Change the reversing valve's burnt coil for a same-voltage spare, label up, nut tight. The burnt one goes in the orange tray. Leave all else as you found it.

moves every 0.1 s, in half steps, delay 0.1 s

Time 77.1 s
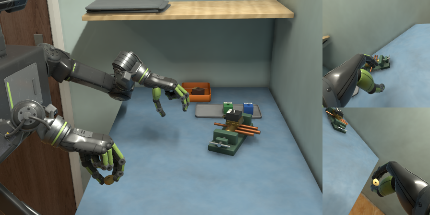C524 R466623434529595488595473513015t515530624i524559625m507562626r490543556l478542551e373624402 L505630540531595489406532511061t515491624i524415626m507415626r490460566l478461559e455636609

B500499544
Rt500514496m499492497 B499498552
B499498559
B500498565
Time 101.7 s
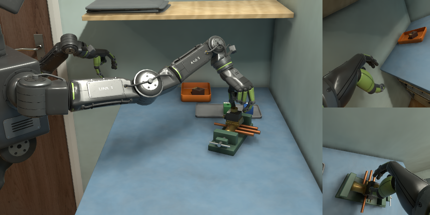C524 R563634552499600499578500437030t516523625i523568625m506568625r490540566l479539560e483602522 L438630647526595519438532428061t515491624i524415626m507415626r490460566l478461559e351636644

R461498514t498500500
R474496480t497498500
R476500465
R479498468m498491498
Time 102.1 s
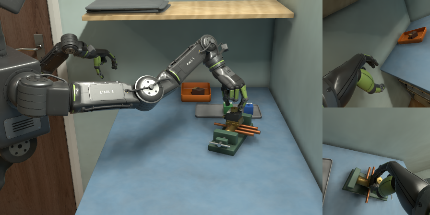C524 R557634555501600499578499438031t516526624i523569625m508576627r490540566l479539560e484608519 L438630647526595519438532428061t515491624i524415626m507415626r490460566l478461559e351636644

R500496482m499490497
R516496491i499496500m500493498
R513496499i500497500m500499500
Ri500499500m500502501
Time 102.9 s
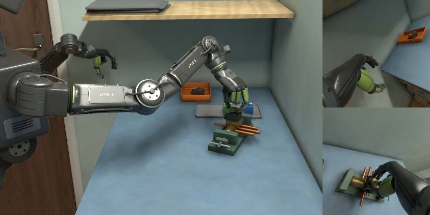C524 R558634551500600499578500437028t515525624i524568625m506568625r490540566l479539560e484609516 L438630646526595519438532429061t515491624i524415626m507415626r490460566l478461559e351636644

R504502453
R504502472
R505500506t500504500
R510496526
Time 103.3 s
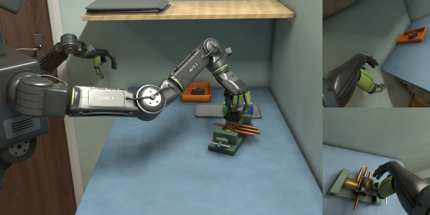C524 R558635545500600500578500437031t514522625i524568625m506568625r490540566l479539560e485611511 L438630646526595519438532429061t515491624i524415626m507415626r490460566l478461559e351636644

R515496529t504504500
R523496522t508505500
R522496521t514507500
R495496539t520510500
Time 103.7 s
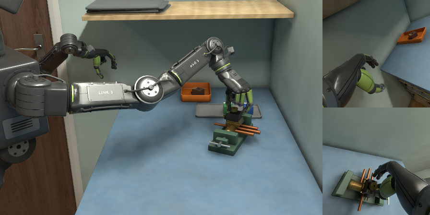C524 R561635549499600499578500437035t500519624i524568625m506568625r490540566l479539560e484605519 L437630646526595519438532429061t515491624i524415626m507415626r490460566l478461559e351636644

R467496554t525514500
R463498522t506506499
R472496484t497499500
R474496465t494496501m500497499
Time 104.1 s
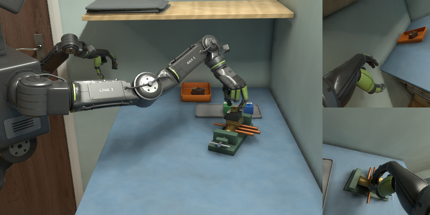C524 R558635557500600499578499438026t522529624i524568625m507572626r490540566l479539560e483606522 L438630647526595519438531428061t515491624i524415626m507415626r490460566l478461559e351636644

R469498460t495496501m498494498e509528454
R466498469m498489497
R470500473m499491497
R507498472i498491499m500498500
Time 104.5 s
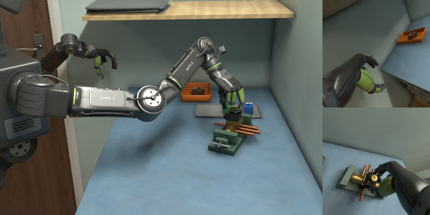C524 R553634550501600500578499437033t516525625i525576626m506569625r490540566l479539560e485613512 L438630646526595519438532429061t515491624i524415626m507415626r490460566l478461559e351636644

R544498468i499493499m500502501
R540498488i500498499
R518498514i500501500
R510496526
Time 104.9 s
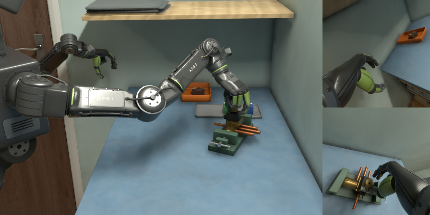C524 R558635545499600499578500437029t514524625i523567625m506568625r490540566l479539560e485611511 L438630646526595519438532429061t515491624i524415626m507415626r490460566l478461559e351636644

R516496526t504502500
R524496521t508504500
R522496512t510508499
R491496502t507510498
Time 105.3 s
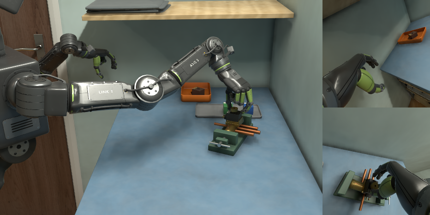C524 R562635551499600499578500438035t512518625i523569625m506569625r490540566l479539560e484605519 L437630646526595519438532428061t515491624i524415626m507415626r490460566l478461559e351636644

R460494498
R466496495t499502500
Rt497498501
R494498500
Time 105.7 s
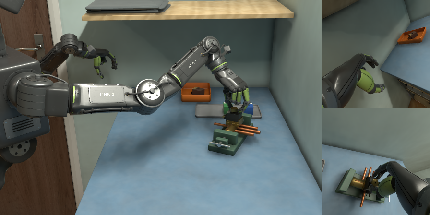C524 R558634551500600499578499437026t519528623i523569625m506569625r490540566l479539560e485609516 L438630646526595519438532429061t515491624i524415626m507415626r490460566l478461559e351636644

Rt498498500
hold
Rt499499500
hold
hold
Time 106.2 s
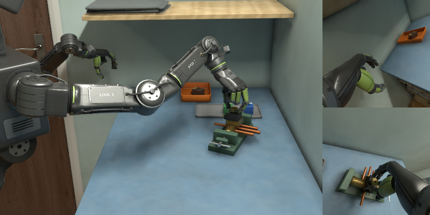C524 R558634551500600499578500437029t515525624i523569625m506569625r490540566l479539560e484609516 L438630646526595519438532429061t515491624i524415626m507415626r490460566l478461559e351636644

R497498497
hold
hold
hold
R499496499500480500500
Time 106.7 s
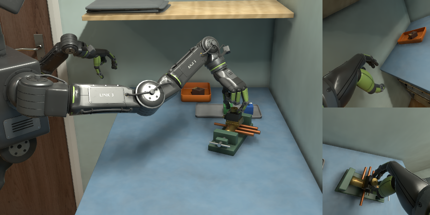C524 R557634551500600499578500437029t515524624i523569625m506569625r490540566l479539560e485609516 L438630646526595519438532429061t515491624i524415626m507415626r490460566l478461559e351636644

R497498500500456500500
R499500499501432499500
R497498497503416500500e508530420
R496498498501408501500
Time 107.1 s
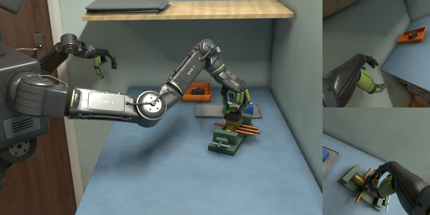C524 R558635551500600500596500472029t515524624i523569625m506569625r490540566l479539560e486615507 L438630646526595519438532429061t515491624i524415626m507415626r490460566l478461559e351636644

R497498500500408500500
R497496500501424499500
R497496500501446499500
R497498500503472500500
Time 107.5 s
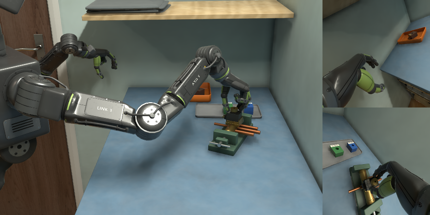C524 R557634550500600500595500532029t515524624i523569625m506569625r490540566l479539560e486618493 L438630646526595519438532429061t515491624i524415626m507415626r490460566l478461559e351636644

hold
R499496499500500500500
hold
R497496500500500500500
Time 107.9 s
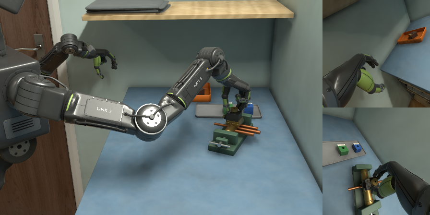C524 R558634550500600500592500539029t515524624i523569625m506569625r490540566l479539560e486618492 L438630646526595519438532429061t515491624i524415626m507415626r490460566l478461559e351636644

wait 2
R499498499t500505500i500495500m500495500
hold
Rt500505500i500495500m500495500
Rt500504500i500495500m500495500
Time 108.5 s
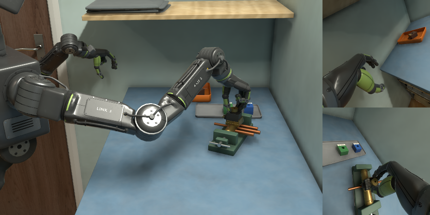C524 R558635550500600500592500539021t515528624i524564625m506565625r490540566l479539560e486618492 L438630646526595519438532429061t515491624i524415626m507415626r490460566l478461559e351636644

Rt500504500i500495500m500499500
Rt500499500i500497500
Rt501513496i499494498m500493497r500500499l500500499
Rt502525490i498489495m500487494r500500497l500500497
R497496500500504500500t502526490i498488495m500487494l501500497
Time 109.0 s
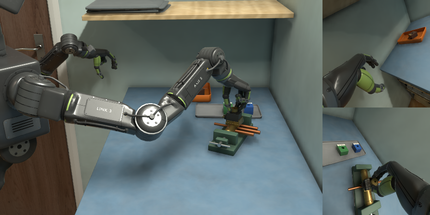C524 R558635550500600500592500539017t515530624i524561626m506563625r490540565l479539559e486618492 L438630646526595519438532429061t515491624i524415626m507415626r490460566l478461559e351636644

R497496500500522500500i498488496m499487495r500500497
R497496500500544500500r500500497l501501497
R497496500500554500500
R499496501500554500500t505525490i497488495m500487494r500500497
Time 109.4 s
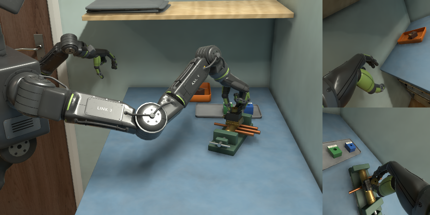C524 R557635551500600500598500518014t513532624i524561625m505562625r490540561l479539556e486618494 L438630646526595519438532428061t515491624i524415626m507415626r490460566l478461559e351636644

R499496499500550500500t508528489i497487495m500485493r500500497l500500498
R500496497499546499500t511531486i497486494m500483491l500500498
R499496496497544500500t513534485i497485494m500481491r499501497l500500498
R497496494499538501500t516534484l500501498
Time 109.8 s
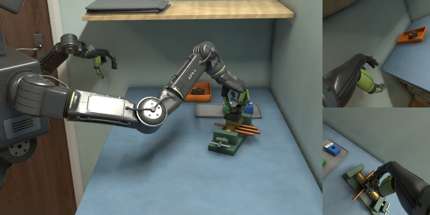C524 R558635551500600500598500482012t507533623i524558624m506563625r491540558l479540553e486617501 L438630646526595519438532428061t515491624i524415626m507415626r490460566l478461559e351636644

R497496494500528500500m498479490
R497496494500520500500t519533485r500501499l500501499
R497496494500514500500t520533484r500502499l500501499
R497494494499514501500t521533484i495485493m503481490
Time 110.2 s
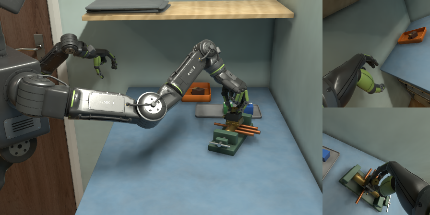C524 R557635550500600500593500463009t507534623i526560625m502558624r490541557l479541551e486615507 L438630646526595519438532429061t515491624i524415626m507415626r490460566l478461559e351636644

R500496503500512500500i495480491m504492496
R500496506500514500500
R500496508501522499500i495477490m500494497
R501496510501528499500
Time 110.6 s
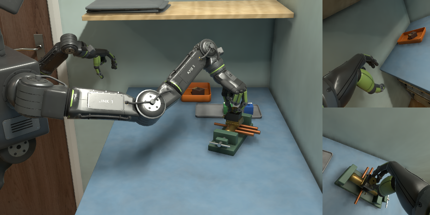C524 R557635549500600500588500452009t512534623i528562625m506555623r490543556l478541551e485614509 L438630646526595519438532429061t515491624i524415626m507415626r490460566l478461559e351636644

R502496509500518500500t516533484i492477490m499492496
hold
R501494507501500499500t519533484i489478490
Rt520533483i488478489
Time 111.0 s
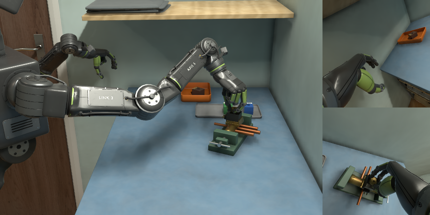C524 R557635549499600499582500443006t510535623i532558624m505554622r490543556l478541551e485612513 L438630646526595519438532429061t515491624i524415626m507415626r490460566l478461559e351636644

R500498500500500500500i488477488m501494497
Ri492477489m501495498
Rm501501501
hold
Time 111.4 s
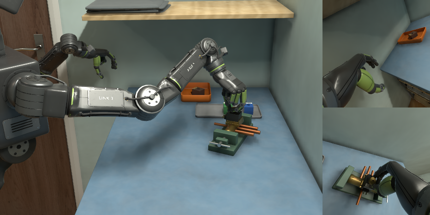C524 R556635548499600498581500442005t513535623i518562625m506549620r490543556l478541551e485612513 L438630646526595519438532429061t515491624i524415626m507415626r490460566l478461559e351636644

Rt505530486i504484494m500499499
hold
hold
Rt507529486i501482493m500495498
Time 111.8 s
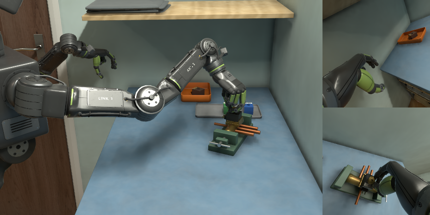C524 R556635547499600498581500441000t512541621i520558624m505549620r490543556l478541551e485612512 L437629646526595519438532429061t515491624i524415626m507415626r490460566l478461559e351636644

Rt505521489i500485494
Rt504507496i500495498m499500500r500499502l500500502
Rt502487503i501509501m500512503r500499503l501499503
Rt501475504i501516502m500518504r500499506l500499506
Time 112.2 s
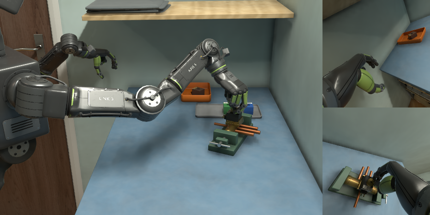C524 R557635546499600498580499441000t514547619i522555624m505554622r490542557l478541552e485612512 L438629646526595519438532429061t515491624i524415626m507415626r490460566l478461559e351636644

Rt503472506i502516502m500516504r500499505l500499504
Rt506468506i501510501
Rt509470505i500503500m500503500r500500502l500500502
Rt510480502r500500502
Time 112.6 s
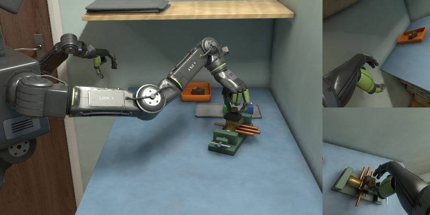C524 R557634549500600499582500442033t513523624i524571625m505571626r490541562l478540556e485611513 L438630646526595519438532428061t515491624i524415626m507415626r490460566l478461559e351636644

Rt501500500i500499500r500500502
Rt498509500m501499500r500500502l501500501
Rt497512500
Rr500499501
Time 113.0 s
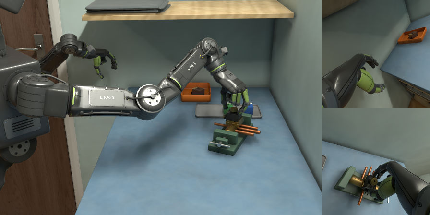C524 R557635550500600499582500442037t516518624i524570625m506571626r490541565l478540558e485612513 L438630646526595519438532428061t515491624i524415626m507415626r490460566l478461559e351636644

Rr500499501l500499501
R499498501501490499500t499500500m500499500
R500496506503460500500t500509498i499495499m500494498r500500499l500499500
R500496506503432500500t500502500i500499500m500498500r500500501l500500501
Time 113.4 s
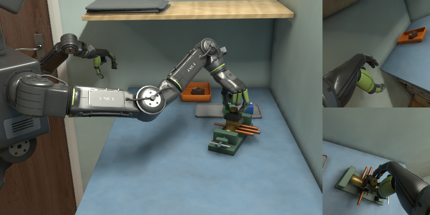C524 R557635550500600499586500448031t515523624i524570625m506570626r490540566l478539559e485612512 L438630646526595519438532428061t515491624i524415626m507415626r490460566l478461559e351636644

R499496501501414499500t501512497i499494499m500494498r500500498l501500499
R499498499500404500500t500497501i500502501m500503501r500500501l500500501
R499496499500400500500
R497496497501400499500t499494502l500500501
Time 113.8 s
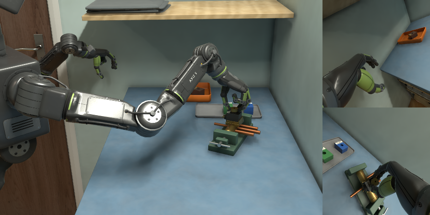C524 R558635550499600499599501512023t516528623i523567625m507567625r490540565l479539559e486618499 L438630646526595519438532429061t515491624i524415626m507415626r490460566l478461559e351636644

R497498497503400500500t499497501m500501500
R499496499503404500500
R499494499501412499500
R497494500501430499500
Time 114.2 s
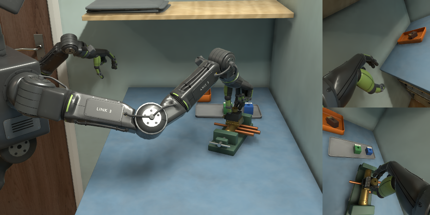C524 R558635550500600500565501576029t515524625i523569626m506569625r490540566l479539560e487617492 L438630646526595519438532429061t515491624i524415626m507415626r490460566l478461559e351636644

R497496500501462499500
hold
hold
R497496500500500500500
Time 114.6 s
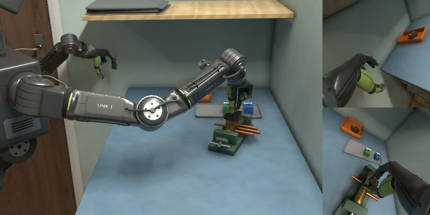C524 R558634550500600500544500590029t515524625i523569626m506569625r490540566l479539560e488612495 L438630646526595519438532429061t515491624i524415626m507415626r490460566l478461559e351636644

hold
hold
Rt500507499i500494499m500495500
hold
R497498500t500507500i500494500m500495500
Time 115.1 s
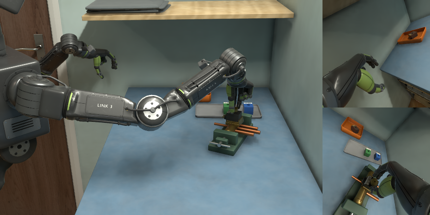C524 R558634550500600500544500590028t515525625i523568626m506568625r490540566l479539560e488612495 L438630646526595519438532429061t515491624i524415626m507415626r490460566l478461559e351636644

Rt500504500i500496500m500495500
Rt500501500i500501500m500499500
Rt501507498i500498499m500497499r500500498l500500499
Rt501514495i499495498m499494497r500500497l501500497
Rt502516495i499493498m499492497
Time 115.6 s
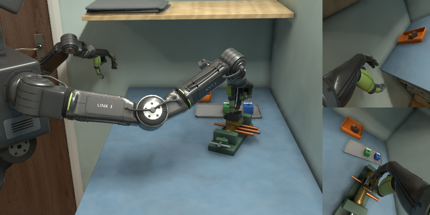C524 R558634550500600500544500590018t515530624i524563625m507564626r490540565l479539559e488612495 L438630646526595519438532429061t515491624i524415626m507415626r490460566l478461559e351636644

Rt502517495i499492498m499491497r500500497
Rm500491497r500500497l501500497
R499498501500510500500t501516495
R497498503500540500500r500500497
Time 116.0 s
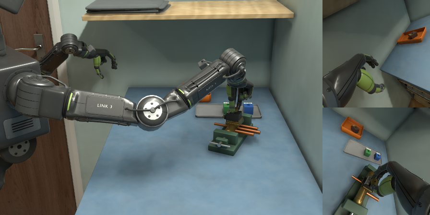C524 R558635550500600500545500589016t515531624i524562625m506562625r490540562l479539556e488612495 L438630646526595519438532429061t515491624i524415626m507415626r490460566l478461559e351636644

R496498501500566500500r500500497l500500498
R499498501500576500500
R499498501500578500500t506516495r500501497l500501498
R499498501500578500500e498506513
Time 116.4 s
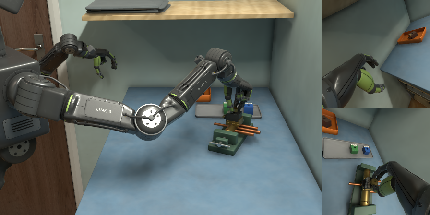C524 R558635550500600500581500558015t510532624i524562625m506562625r491540559l479539553e486617492 L438630646526595519438532429061t515491624i524415626m507415626r490460566l478461559e351636644

R497498503499580501500t510516495l500501499
R496498504499580501500
R497496506500578500500t513515496i497492497m500495498r499501499l500501499
R497496508500576500500
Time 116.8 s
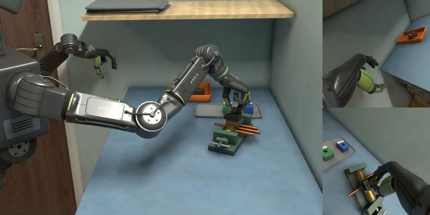C524 R558635549500600500600500502011t508534623i524562625m506558624r491541557l479541552e486618496 L438630646526595519438532429061t515491624i524415626m507415626r490460566l478461559e351636644

R495496510500572500500t515516496i498490497r499501499l500501499
R497496511500552500500
R498496510500534500500
R498496507500526500500t516517495i498489497m500498500r500502499
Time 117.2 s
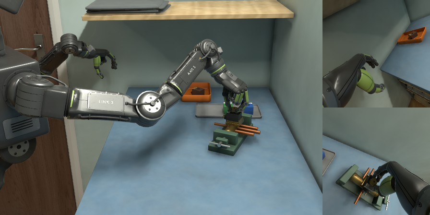C524 R558635549500600500590501457012t508533623i524562625m506558623r490542556l478542551e485615508 L438630646526595519438532429061t515491624i524415626m507415626r490460566l478461559e351636644

R498496507500524500500
R500496508500524500500
R501496510500522500500
R501496510501512499500
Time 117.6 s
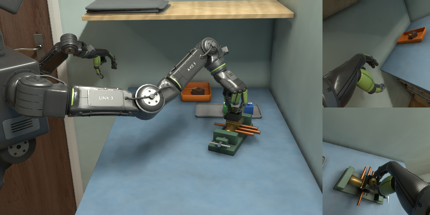C524 R557635549499600500580500440010t508534623i523561625m506557624r490543555l478542551e485612514 L438630646526595519438532429061t515491624i524415626m507415626r490460566l478461559e351636644

hold
hold
R500498500500500500500
hold
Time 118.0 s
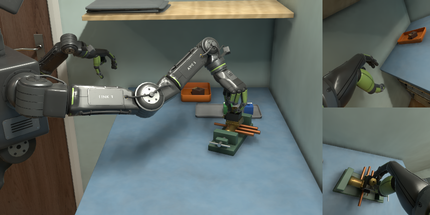C524 R557635549500600500578500437009t508534623i523561625m506557624r490543555l478542551e484611515 L438630646526595519438532429061t515491624i524415626m507415626r490460566l478461559e351636644

Rm500497498
hold
R500498506t512512496i499493497m500499499
R501498510t504504499i500498499m500500501
R502496514500494500500t500499500i500501500m500502501
R501496513500468500500t501497500i500503500m500504501
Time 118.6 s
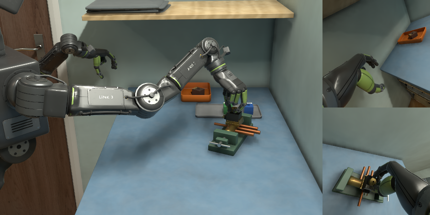C524 R557635549500600500578500437009t508533623i523561625m506555623r490543555l478542551e484611515 L438630646526595519438532429061t515491624i524415626m507415626r490460566l478461559e351636644

R498496510503438500500t502495500i500505500m500506500
R497498506501418501500t507492501i500508500m500511500r500498504l500498504
R496498504501408501500t509493501m500511500l500499503
R494496500500404500500t508495501i500503500m500509501r500498507l501498506
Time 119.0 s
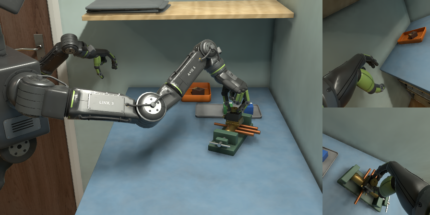C524 R558635550500600500596500472022t508528623i523566625m506563624r490543556l478541551e486616506 L438630646526595519438532429061t515491624i524415626m507415626r490460566l478461559e351636644

R494496497501406499500t504499500m500502501
R496496498501414499500t500501500r500500503l500500503
R496496498501426499500r500500502l500500502
R497496497501456501500m500499500r500500502l500500502
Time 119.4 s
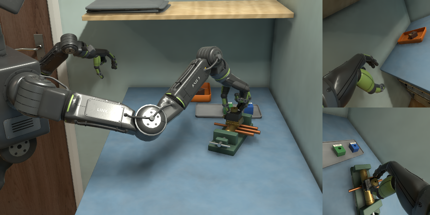C524 R557634551500600500592500539031t516524624i523569625m506570625r490541563l479539557e486619494 L438630646526595519438532428061t515491624i524415626m507415626r490460566l478461559e351636644

R499498499501486501500r500500502
Rr500500502
hold
Rr500499501
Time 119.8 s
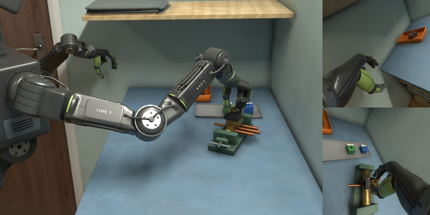C524 R557635550500600500583500556030t515524624i523569625m506569625r490541565l478539559e486619492 L438630646526595519438532428061t515491624i524415626m507415626r490460566l478461559e351636644

hold
R499498499t500504500i500496500m500496500
hold
Rt500504500i500496500m500495500
Rt500504500i500496500m500495500
Rt500504500i500496500m500495500
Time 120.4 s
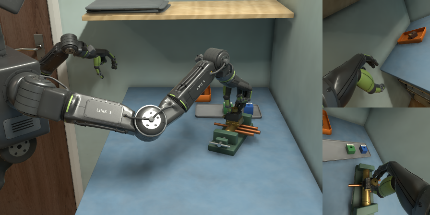C524 R558635550500600500583500556022t515528624i523565625m506565625r490540566l478539559e486619492 L438630646526595519438532429061t515491624i524415626m507415626r490460566l478461559e351636644

Rt500499500i500496500m500498500
Rt500501500i501500500m500499500
Rt501513496i499495498m500494497r500500499
Rt503526491i498490496m499488495r500500497l501500497
Rt504534485i497485494m499484492
R499496499500504500500t504532487r500500497
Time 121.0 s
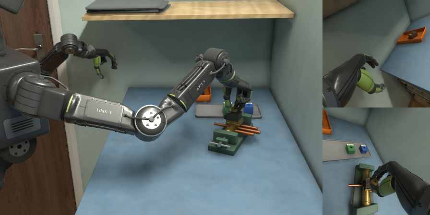C524 R558635550500600500583500556017t515530624i524562625m506563625r490540565l479539559e486619492 L438630646526595519438532429061t515491624i524415626m507415626r490460566l478461559e351636644

R499496499500522500500t502524491i499489496m500487494r500500497l501500498
R499496499500544500500t501523492i499489497m500488495l501500498e501498507
R499496499499554499500t502526489i498488496m500486494r500500497l500500498
R499496499499554499500t503525490i498490497m499486494r500500497l500500498
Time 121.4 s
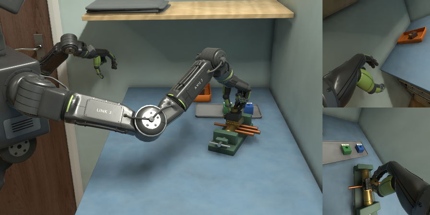C524 R557635551499600500591500542015t514531624i524560624m506563625r490540561l479539555e486619493 L438630646526595519438532428061t515491624i524415626m507415626r490460566l478461559e351636644

R500496497500550500500t506526490m499484493l500500498
R499496496500548500500t509529488i498490496m498482492r500501497l500501498
R499496496500544500500t510531487i497489496m499482491
R499496496499538501500t512530487m499482491l500501499
